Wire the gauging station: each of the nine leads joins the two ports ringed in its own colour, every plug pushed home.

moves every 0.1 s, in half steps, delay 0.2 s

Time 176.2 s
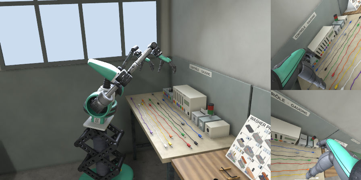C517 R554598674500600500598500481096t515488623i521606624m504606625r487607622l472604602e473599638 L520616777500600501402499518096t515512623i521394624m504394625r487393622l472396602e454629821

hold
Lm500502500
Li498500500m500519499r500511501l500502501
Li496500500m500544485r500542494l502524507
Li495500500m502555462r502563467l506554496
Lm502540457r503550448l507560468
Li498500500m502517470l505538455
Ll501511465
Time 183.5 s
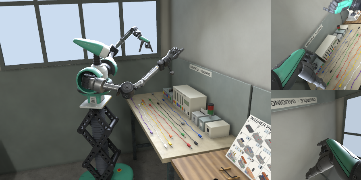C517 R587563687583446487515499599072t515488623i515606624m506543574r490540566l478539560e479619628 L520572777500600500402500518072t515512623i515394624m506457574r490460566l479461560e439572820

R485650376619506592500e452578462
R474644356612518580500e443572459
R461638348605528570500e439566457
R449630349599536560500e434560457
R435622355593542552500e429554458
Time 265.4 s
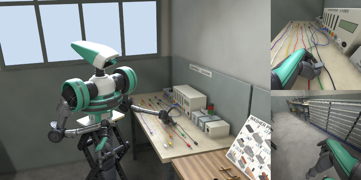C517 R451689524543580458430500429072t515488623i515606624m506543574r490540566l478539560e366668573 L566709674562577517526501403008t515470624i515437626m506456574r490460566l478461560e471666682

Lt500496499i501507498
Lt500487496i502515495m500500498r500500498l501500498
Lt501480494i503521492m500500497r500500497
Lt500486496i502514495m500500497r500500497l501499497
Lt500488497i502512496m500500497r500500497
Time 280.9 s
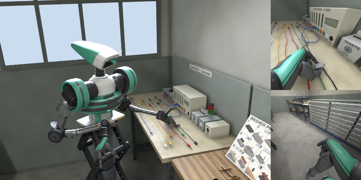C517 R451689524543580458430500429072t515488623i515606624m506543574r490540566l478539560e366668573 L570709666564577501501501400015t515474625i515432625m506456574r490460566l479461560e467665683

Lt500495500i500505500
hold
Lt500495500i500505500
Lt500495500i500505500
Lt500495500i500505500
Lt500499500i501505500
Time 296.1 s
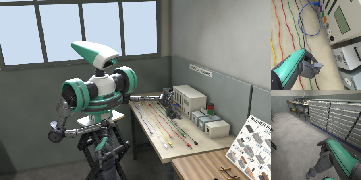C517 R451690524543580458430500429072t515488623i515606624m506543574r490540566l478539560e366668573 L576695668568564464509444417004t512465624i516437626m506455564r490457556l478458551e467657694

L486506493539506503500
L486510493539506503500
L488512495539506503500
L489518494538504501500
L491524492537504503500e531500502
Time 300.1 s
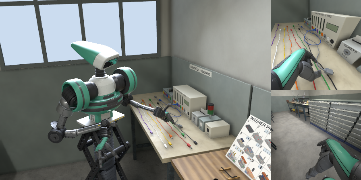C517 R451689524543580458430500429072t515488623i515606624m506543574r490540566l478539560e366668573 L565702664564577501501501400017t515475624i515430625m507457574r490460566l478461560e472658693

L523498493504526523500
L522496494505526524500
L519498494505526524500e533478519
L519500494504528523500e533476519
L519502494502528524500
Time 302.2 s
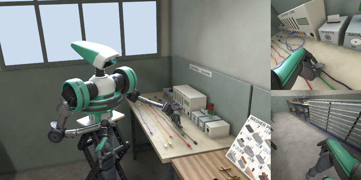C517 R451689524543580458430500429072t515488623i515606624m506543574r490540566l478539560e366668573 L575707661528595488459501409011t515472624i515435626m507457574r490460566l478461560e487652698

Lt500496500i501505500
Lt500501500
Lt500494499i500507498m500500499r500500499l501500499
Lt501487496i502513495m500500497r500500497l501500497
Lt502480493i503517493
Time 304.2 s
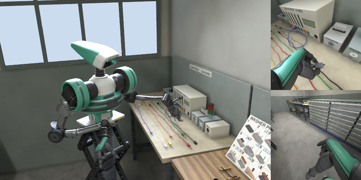C517 R451689524543580458430500429072t515488623i515606624m506543574r490540566l478539560e366668573 L576694661533588467472476407005t515468624i518440626m507455563r490458556l478459551e480655697

L506490510465482496500e478514484
L508492512465482496500
L508492509465482496500
L508494509465484496500
L509494511466484498500
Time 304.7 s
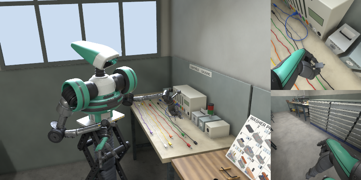C517 R451689524543580458430500429072t515488623i515606624m506543574r490540566l478539560e366668573 L578691663543573447486448416005t515468624i518440626m507455563r490457556l478459551e474659692

L509494511466484498500
L509496511465482496500t504482494
L509498511465482496500
L511498509465482496500
L511500509465482496500e496512480
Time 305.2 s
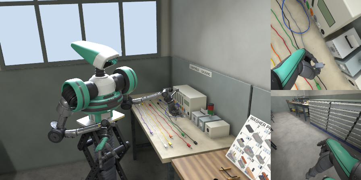C517 R451689524543580458430500429072t515488623i515606624m506543574r490540566l478539560e366668573 L581689665554553435495425435005t516468624i518441626m507455563r490457556l478459551e471664685

L512502508465482496500
L512502508465484496500
L511506506465484496500t500482494
L511508506466482498500
L512510505466482498500
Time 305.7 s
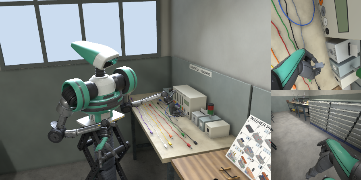C517 R451689524543580458430500429072t515488623i515606624m506543574r490540566l478539560e366668573 L585689667566530431501408461005t516468624i518441626m507455563r490457556l478459551e470668679

L514510507465482496500
L517516507465482496500
L522522507465482496500
L528532508473486497500
L535542510486492499500
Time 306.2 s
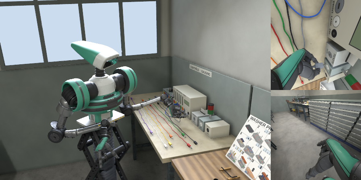C517 R451689524543580458430500429072t515488623i515606624m506543574r490540566l478539560e366668573 L590692669577506437502400492005t514468624i518441626m507455563r490457556l478459551e472672671

L536542508
L528534505
L515520505500500500500
L505508503
hold
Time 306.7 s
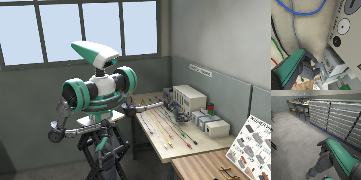C517 R451689524543580458430500429072t515488623i515606624m506543574r490540566l478539560e366668573 L597700671579502439501400499005t514468624i518441626m507455563r490457556l478459551e479672669

hold
hold
Lt502484495i501517493
Lt502486496i500516494
Li501515495
Lt502487496i502514495
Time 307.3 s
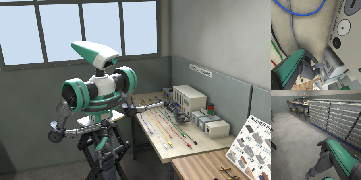C517 R451689524543580458430500429072t515488623i515606624m506543574r490540566l478539560e366668573 L597701671579502439502400499005t514468624i517441625m507455563r490457556l478459551e479672669

Li502513495
Li502513496
Lt501485496i503515495
Lt501482494i503518493
Li503519493
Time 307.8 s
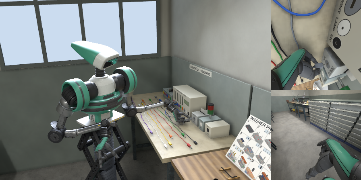C517 R451689524543580458430500429072t515488623i515606624m506543574r490540566l478539560e366668573 L597701671579502439502400499006t515468624i516440626m507455562r490457556l478459551e479672669

Lt501482494
hold
hold
L507498499498500507500
L516494500498500513500
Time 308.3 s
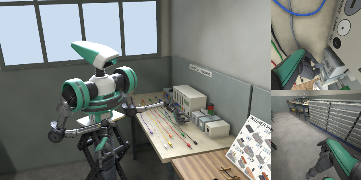C517 R451689524543580458430500429072t515488623i515606624m506543574r490540566l478539560e366668573 L597701671579502439502400499005t514468624i516441626m507455562r490457556l478459551e479672669

L517494498498498510500
L513498500498496504500t503481494
L507500499
L504500499
L503502500
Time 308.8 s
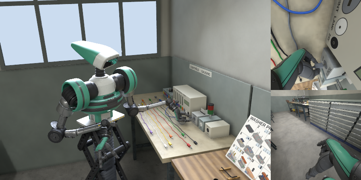C517 R451689524543580458430500429072t515488623i515606624m506543574r490540566l478539560e366668573 L600700671580506440508400500005t514468624i516441626m507455562r490457556l478459551e483672671

L501504502
L500504500
hold
L500500497
L502498496500502500500
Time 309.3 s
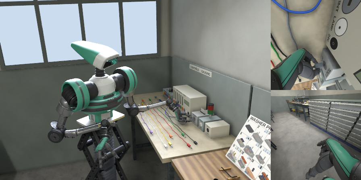C517 R451689524543580458430500429072t515488623i515606624m506543574r490540566l478539560e366668573 L601701671580506440508400500005t514468624i516441626m507455562r490457556l478459551e484672671

L503498497500504500500
L503498497500504500500
L503500500500506500500
L504500502500508500500
L504498505500512500500
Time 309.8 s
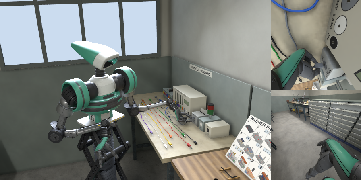C517 R451689524543580458430500429072t515488623i515606624m506543574r490540566l478539560e366668573 L601701670578506438508400500005t514468624i516441626m507455562r490457556l478459551e485671671

L505496506500512500500
hold
hold
hold
L504496502497500497500t504476491i505525489
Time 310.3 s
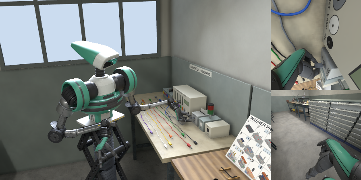C517 R451689524543580458430500429072t515488623i515606624m506543574r490540566l478539560e366668573 L601701671573506432508400500005t514468624i516440626m507455562r490457556l478459551e487670674

L504494505496500498500t504475490i505526488
L507494505496500501500
L508494503497500505500
hold
hold
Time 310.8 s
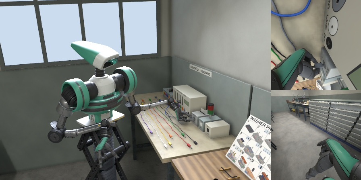C517 R451689524543580458430500429072t515488623i515606624m506543574r490540566l478539560e366668573 L601700672573505432509400502004t513467624i516440626m507455562r490457556l478459551e489669674

hold
L510496502498498504500t506469486i507533483
L514494504497498508500t506467485i507535482
hold
Lt507467485
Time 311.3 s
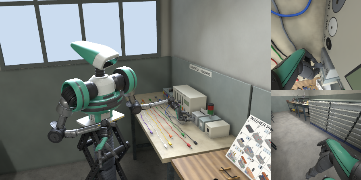C517 R451689524543580458430500429072t515488623i515606624m506543574r490540566l478539560e366668573 L601700672573508432514401503004t512466624i515440626m507455562r490457556l478459551e490669675

hold
hold
L514494504501498502500t508464483i508539479
L517492507501498504500t508464482i508539478
L520490501500498506500i509540478
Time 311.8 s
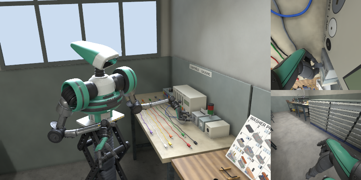C517 R451689524543580458430500429072t515488623i515606624m506543574r490540566l478539560e366668573 L601700672573509432516401503003t511465623i515439626m507455562r490457556l478459551e491668676

L520490496500498506500t509464482i509541477
L517492496
L514494498
L513494500
hold
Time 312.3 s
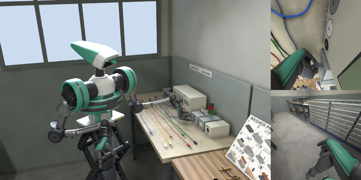C517 R451689524543580458430500429072t515488623i515606624m506543574r490540566l478539560e366668573 L602699673573513432520402503001t507463622i515438626m507455562r490457556l478459551e493667677

hold
hold
L514494501497498500500
L517492504493498501500
L518490500494498502500
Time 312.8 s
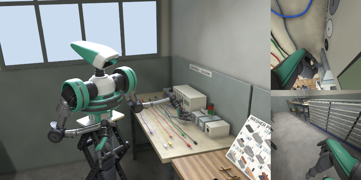C517 R451689524543580458430500429072t515488623i515606624m506543574r490540566l478539560e366668573 L603699673573513432521402504001t507463622i515438626m507455562r490457556l478459551e493667677

L520488493
L520490493500498500500
L519492497
hold
hold
